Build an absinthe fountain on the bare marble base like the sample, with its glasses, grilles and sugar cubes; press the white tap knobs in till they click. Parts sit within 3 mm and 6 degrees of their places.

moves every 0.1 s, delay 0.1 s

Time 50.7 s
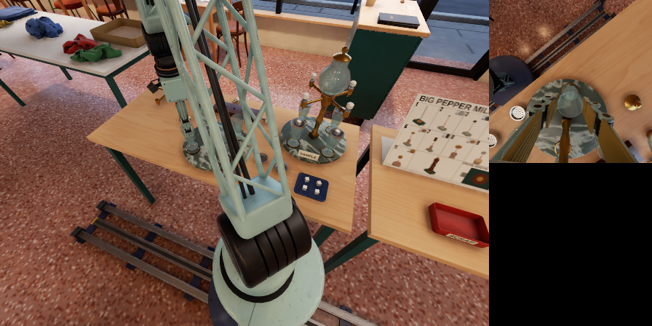C551 R438642413500600500462500593056e469458357

R500516500
R500509500
R500504500
hold
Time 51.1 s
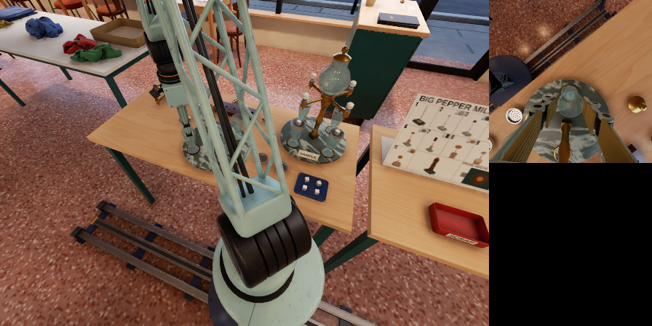C551 R438648413500600500462500593056e467461361

hold
R500501500500500500514
hold
hold
hold
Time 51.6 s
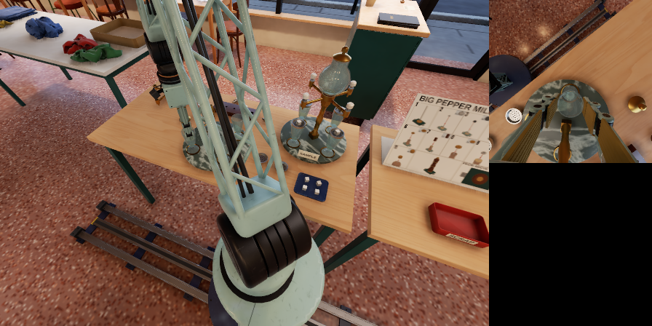C551 R438648413500600500462499593059e467461361

hold
hold
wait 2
R500490500
R500480499
